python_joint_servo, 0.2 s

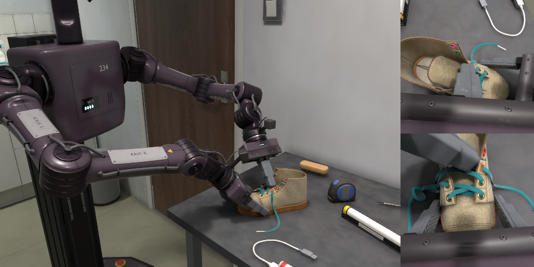R joints 66 17 -88 82 -28 -31 -93, 605 115 23, 57 48 -67, 64 -77 0, 80. L joints 55 44 -54 92 -57 -21 -103, 633 134 85, 51 -39 -76, -61 -79 0, 0. Torso joints 676. Base. Camera 888 -677 547, -48 81 -35, 87 50 -3
right.servo_j([1.143, 0.300, -1.534, 1.423, -0.480, -0.537, -1.625])
right.gripper.move(0.080)
left.servo_j([0.964, 0.775, -0.948, 1.601, -0.992, -0.364, -1.798])
left.gripper.move(0.000)
torso.move(0.676)
base.move(0.000, 0.000, 0.000)

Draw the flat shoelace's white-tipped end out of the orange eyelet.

right.gripper.move(0.070)
left.servo_j([0.964, 0.810, -0.931, 1.643, -1.016, -0.352, -1.773])
